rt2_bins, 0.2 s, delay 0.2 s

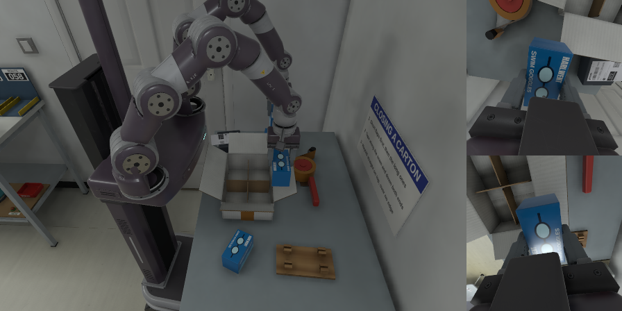R 413 35 252, 0 0 -100, 99 13 0, 57. L 379 349 237, 0 0 -100, -99 -12 0, 57. Base. Camera 412 -647 868, -17 73 -66, 98 19 -4

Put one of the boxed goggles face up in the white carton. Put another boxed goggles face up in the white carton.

0 127 128 129 128 128 128 112 127 128 129 128 127 128 112 109 128 128
